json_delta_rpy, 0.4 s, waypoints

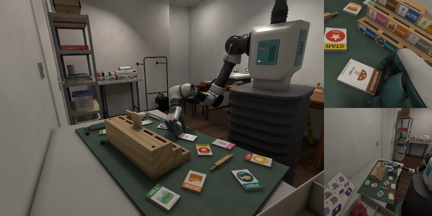R 429 -208 27, -9 33 -94, 96 28 1, 44, tips 15 6 124, 15 87 126, 6 43 74, -10 40 66, -22 39 60. Base. Camera 963 324 387, -59 -75 -29, -78 63 -4

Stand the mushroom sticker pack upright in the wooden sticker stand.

{"arm": {"position": {"x": -0.5, "y": 0.1, "z": -1.5}, "rotation": {"roll": 0.3, "pitch": -0.1, "yaw": 0.0}, "grip": 0.30, "thumb": {"thumb_x": 0.4, "thumb_y": 11.1, "thumb_z": -0.1}, "index": {"index_x": 1.0, "index_y": -10.0, "index_z": -1.0}, "middle": {"middle_x": 0.0, "middle_y": 0.0, "middle_z": 0.1}, "ring": {"ring_x": 0.0, "ring_y": 0.1, "ring_z": 0.1}, "little": {"little_x": 0.2, "little_y": 0.0, "little_z": 0.0}}, "base": {"forward": 0.3, "left": 0.1, "turn_left": 0.0}}
